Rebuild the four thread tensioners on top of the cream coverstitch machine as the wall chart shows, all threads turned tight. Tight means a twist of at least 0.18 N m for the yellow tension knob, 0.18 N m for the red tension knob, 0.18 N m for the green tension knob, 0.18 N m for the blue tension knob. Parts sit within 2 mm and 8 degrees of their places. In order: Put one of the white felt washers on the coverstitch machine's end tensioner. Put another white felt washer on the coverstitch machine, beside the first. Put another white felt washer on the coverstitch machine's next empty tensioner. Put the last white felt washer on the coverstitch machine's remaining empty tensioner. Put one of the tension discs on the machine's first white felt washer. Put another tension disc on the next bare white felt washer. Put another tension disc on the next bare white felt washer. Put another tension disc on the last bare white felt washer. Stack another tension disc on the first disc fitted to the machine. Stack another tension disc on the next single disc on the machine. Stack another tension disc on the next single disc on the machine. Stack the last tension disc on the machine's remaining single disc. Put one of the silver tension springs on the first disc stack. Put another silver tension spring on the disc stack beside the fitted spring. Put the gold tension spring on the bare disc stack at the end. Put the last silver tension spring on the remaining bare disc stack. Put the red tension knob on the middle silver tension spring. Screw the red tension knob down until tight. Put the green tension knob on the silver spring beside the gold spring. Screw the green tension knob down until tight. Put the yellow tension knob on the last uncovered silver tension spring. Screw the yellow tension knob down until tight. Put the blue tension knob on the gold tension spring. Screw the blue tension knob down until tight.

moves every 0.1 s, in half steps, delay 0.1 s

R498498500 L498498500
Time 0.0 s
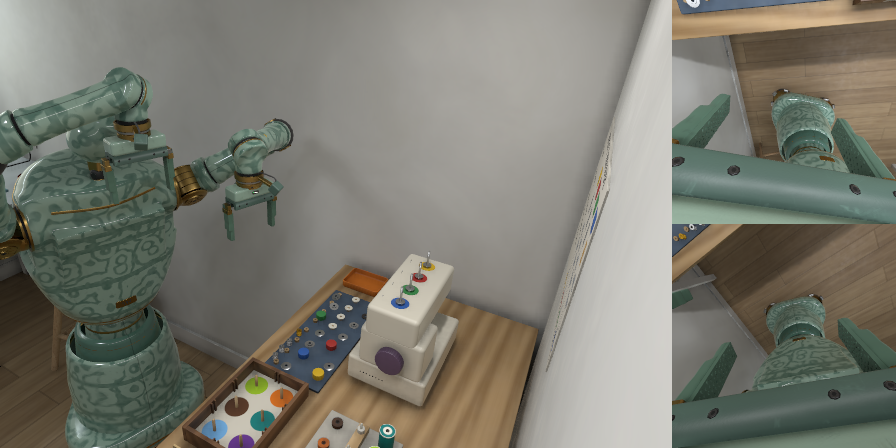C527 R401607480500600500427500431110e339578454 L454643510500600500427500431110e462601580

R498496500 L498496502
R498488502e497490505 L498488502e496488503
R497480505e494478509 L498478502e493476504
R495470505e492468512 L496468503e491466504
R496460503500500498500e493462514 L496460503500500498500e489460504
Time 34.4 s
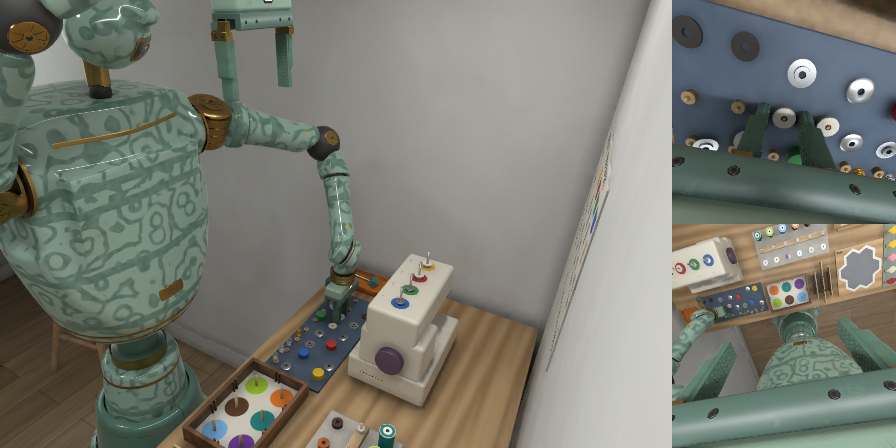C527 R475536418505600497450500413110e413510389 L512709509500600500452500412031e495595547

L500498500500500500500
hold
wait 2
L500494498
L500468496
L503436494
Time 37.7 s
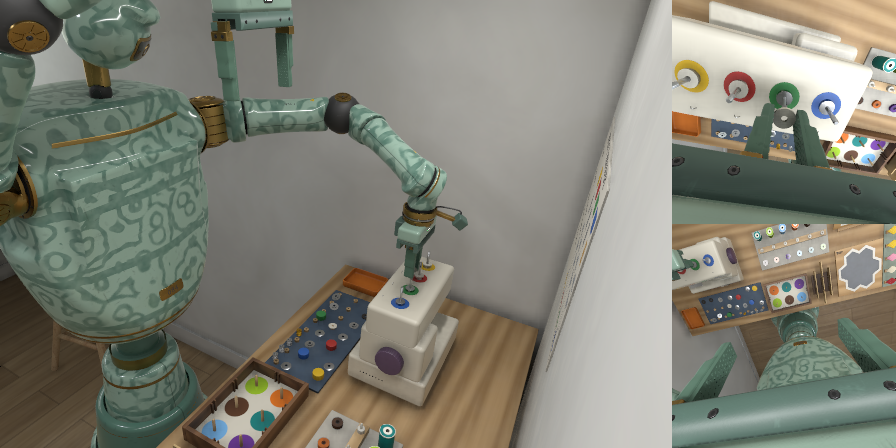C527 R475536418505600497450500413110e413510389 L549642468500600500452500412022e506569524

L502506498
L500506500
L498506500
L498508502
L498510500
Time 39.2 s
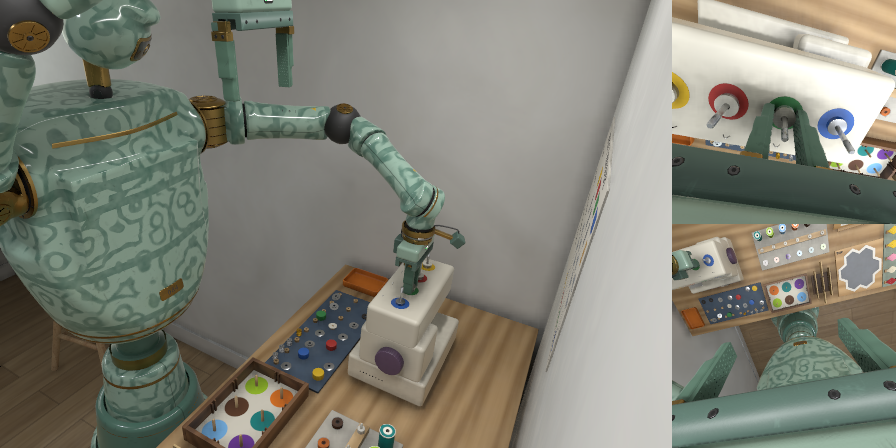C527 R476536418505600497450500413110e413510389 L549654468500600500452500412022e507575522

L500500500500500500509
hold
hold
L498494500
L498466500
L498434502
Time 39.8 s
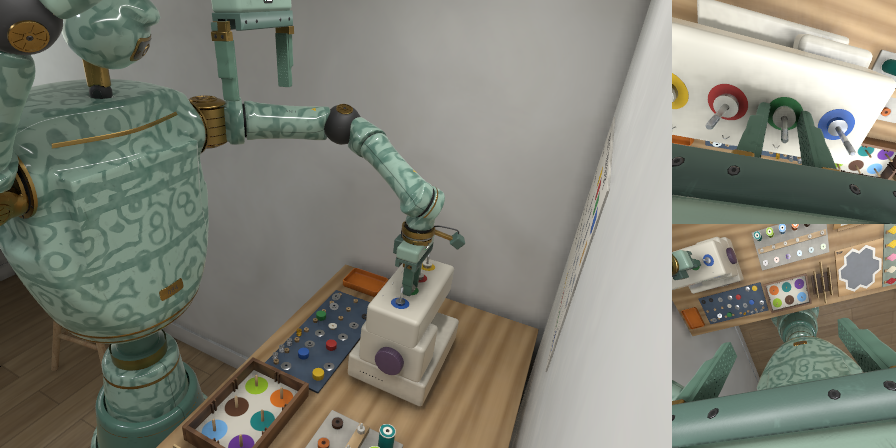C527 R476536418505600497450500413110e413510389 L549653468500600500452500412031e507575522

L491412505500496500500
L478412514500494500500e491448531
L451440529500492500500
L425480545500492500500
L416514554500492502500
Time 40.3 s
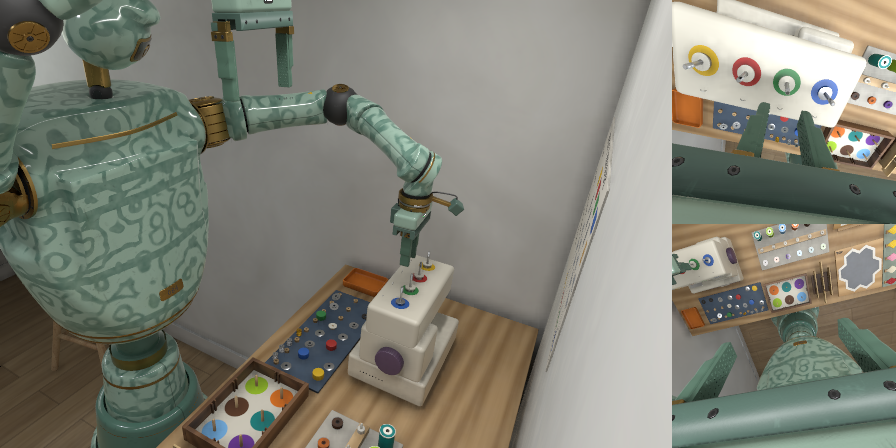C527 R476536417505600497450500413110e413510390 L544635471501600500455500411031e505564530

L420538554500492502500
L431558547502492502500
L442574540502492502500
L450584537500492502500
L452588535500492502500
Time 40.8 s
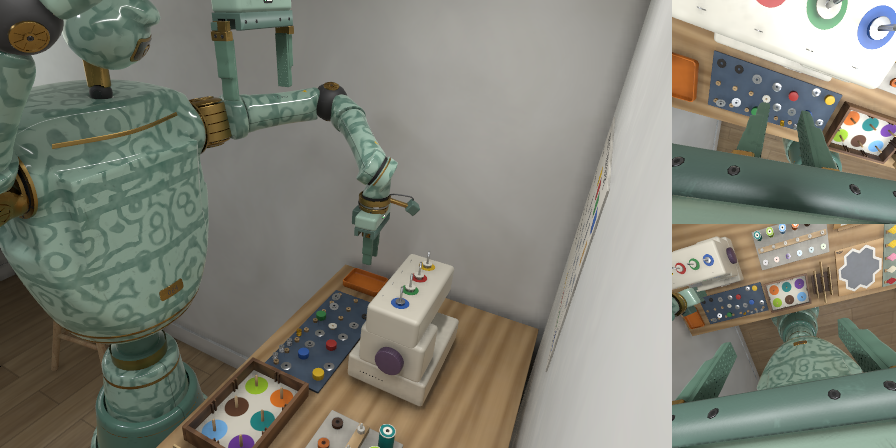C527 R475536418505600497450500413110e413510390 L525646483501600500462500408031e499568547

L456588534500494500500
L461590532498494500500
L465592531498492500500e493530509
L467594529500492500500
L469594525500492500500
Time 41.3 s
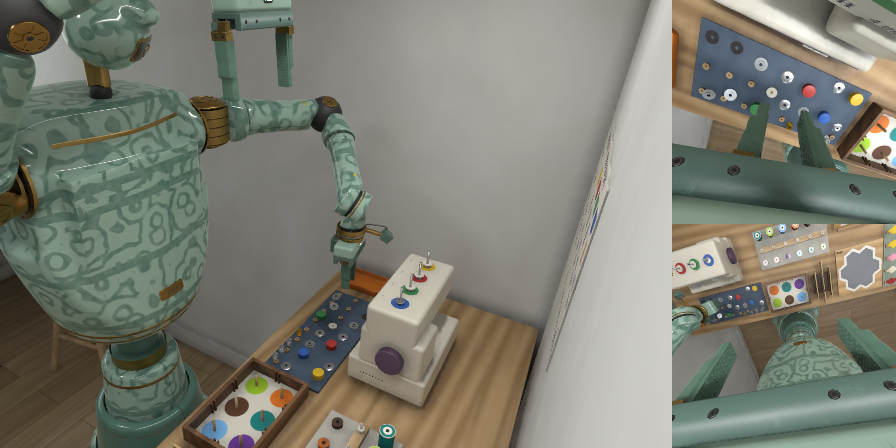C527 R475536418505600497450500413110e413510389 L514670492500600500468500405031e496578552

L471594525500492500500
L478590522500492500500
L480586516498494500500
L487570509498494500500
L494552503
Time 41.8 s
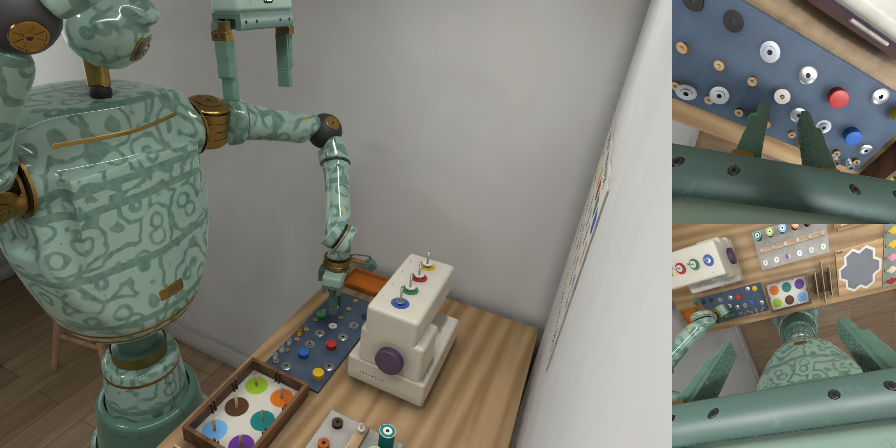C527 R476536418505600497450500413110e413510389 L507696499500600500475500403031e496590547

L498528500
hold
hold
hold
L502512500e505502488
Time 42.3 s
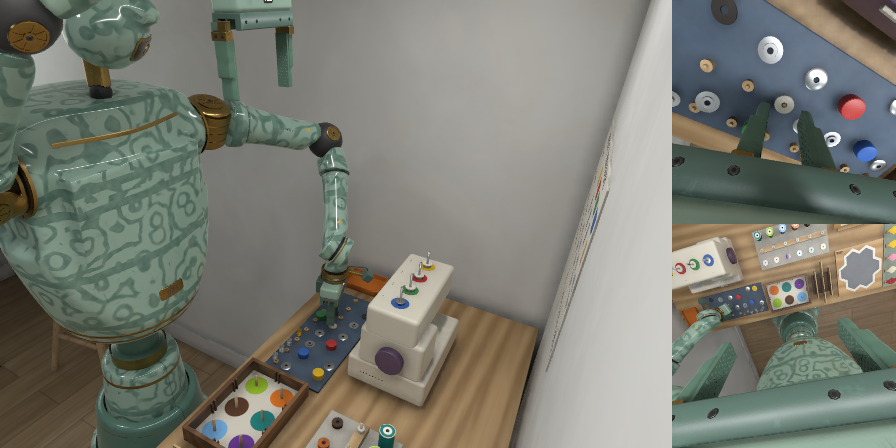C527 R475536418505600497450500413110e413510389 L506702499500600500476500403031e497592546

L502526498
L502530498
L500528500
L500520502
L500514500
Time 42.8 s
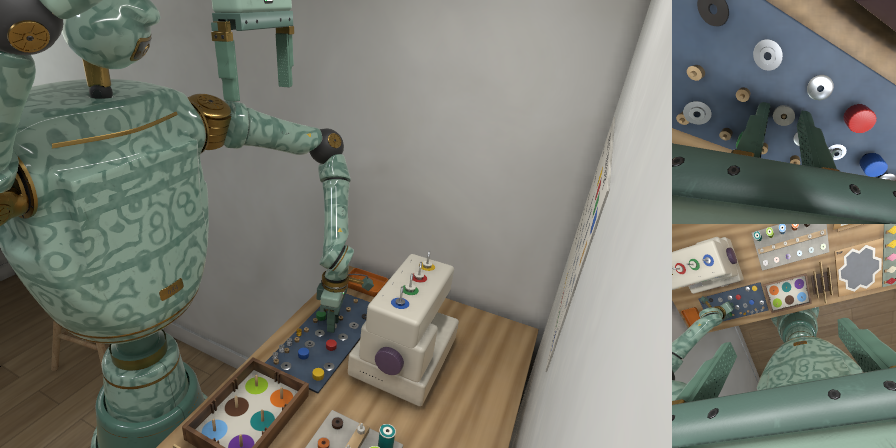C527 R476536418505600497450500413110e413510389 L507708499500600500476500403031e497595542

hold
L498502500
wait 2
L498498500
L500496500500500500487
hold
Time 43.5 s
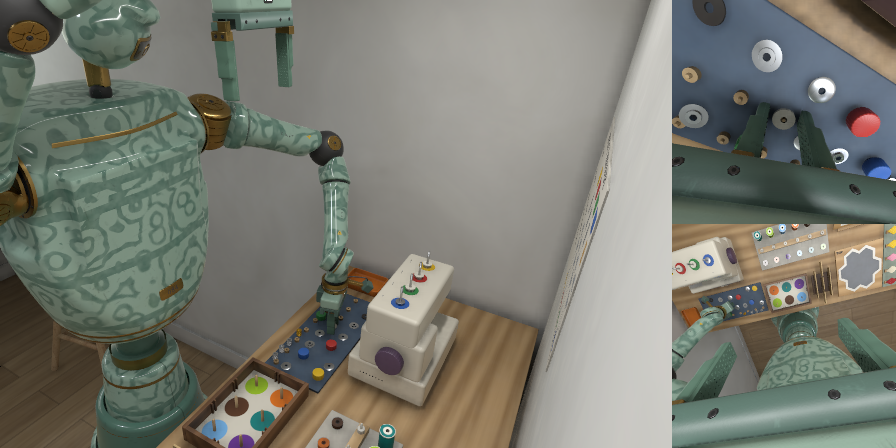C527 R476536418505600497450500413110e413510389 L507709499500600500476500403031e497597541

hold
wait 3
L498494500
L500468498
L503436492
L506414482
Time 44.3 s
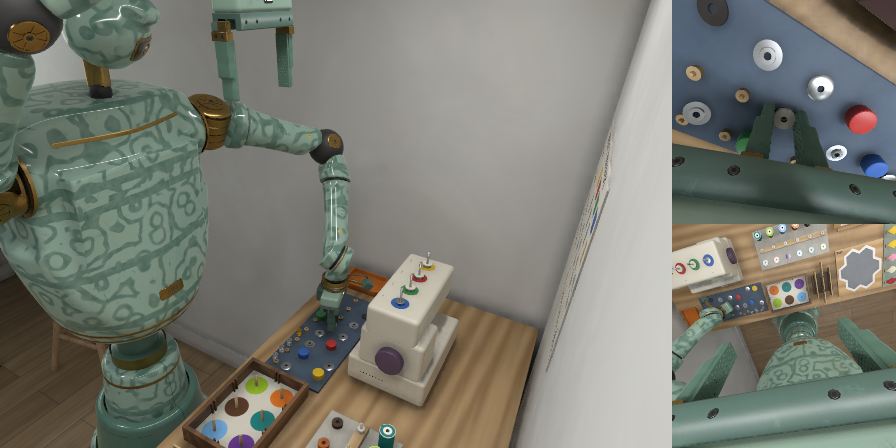C527 R476536418505600497450500413110e413510389 L507706499500600500476500403022e497595543

L509404473
L512400465
L514398463e506452505
L516400461e508452497
L518400460e509456491
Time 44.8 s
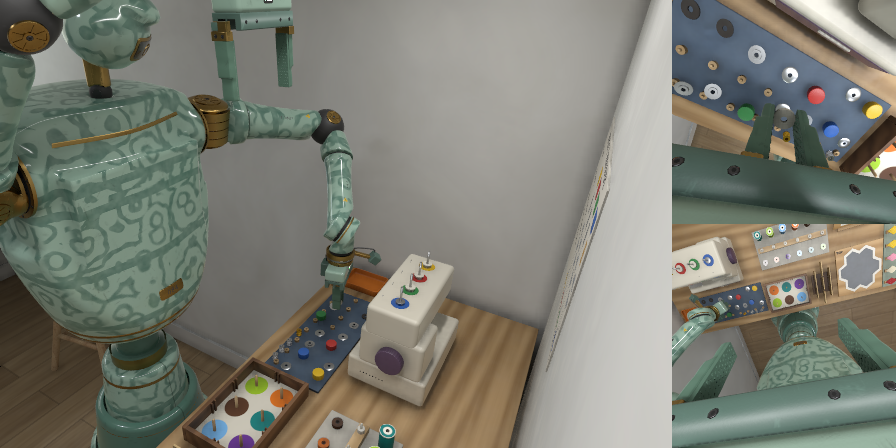C527 R476536418505600497450500413110e413510389 L510682492501600500476500403021e497583548

L518402458e509460487
L523402456e512456479
L525408454e513458475
L529408453502500500500
L533412449
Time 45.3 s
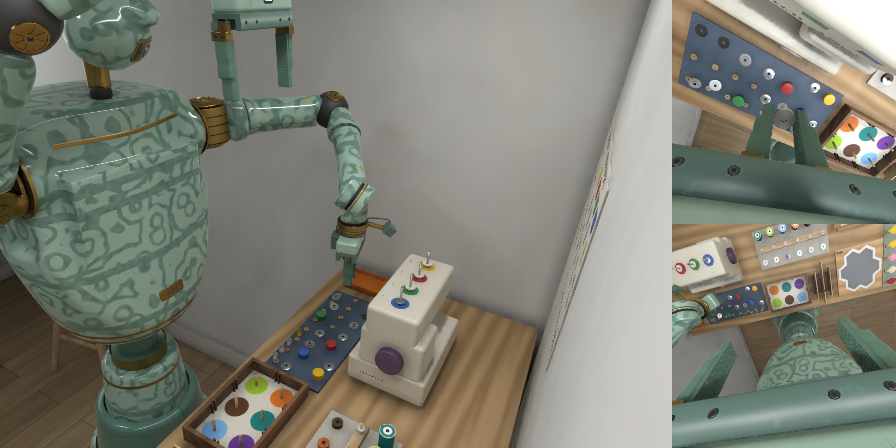C527 R475536418505600497450500413110e413510390 L516656480500600499476499403021e500571544

L540416444
L550428441
L560444440
L574464439
L578486442
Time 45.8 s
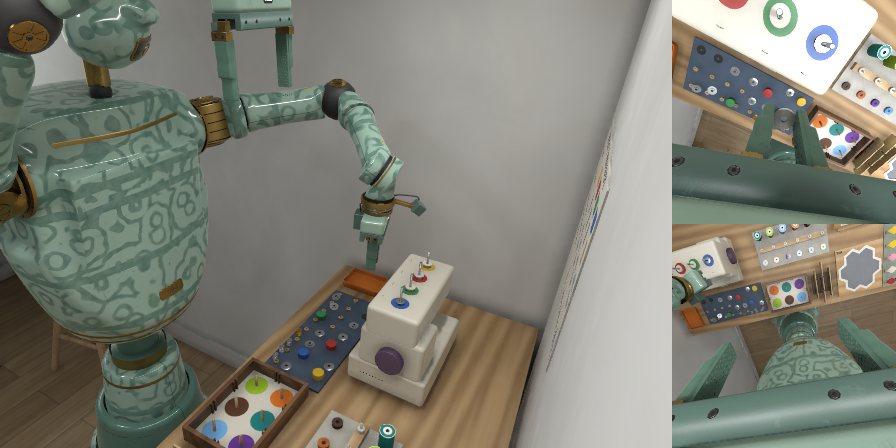C527 R475536418505600497450500413110e413510389 L528636465500600500477500403021e504562531

L565516454
L543538474
L521544488
L506538497
L500522502
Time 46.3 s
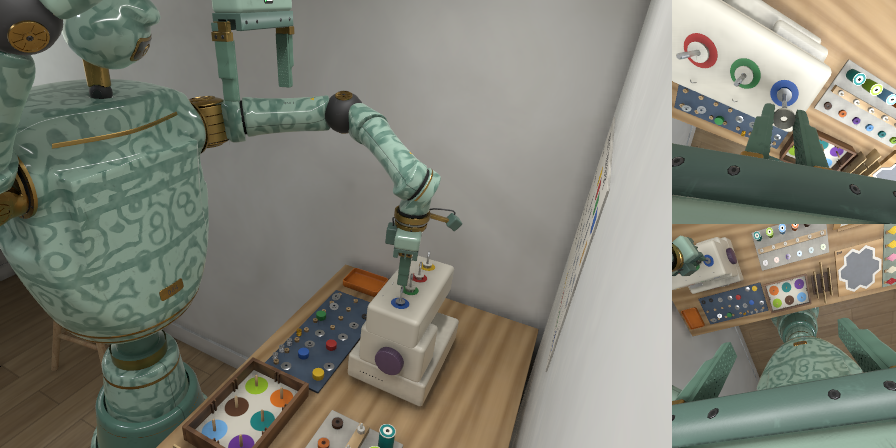C527 R476536417505600497450500413110e413510389 L542640455499600500477500403021e507567515

hold
hold
hold
L498502500
L498506500
L498508500
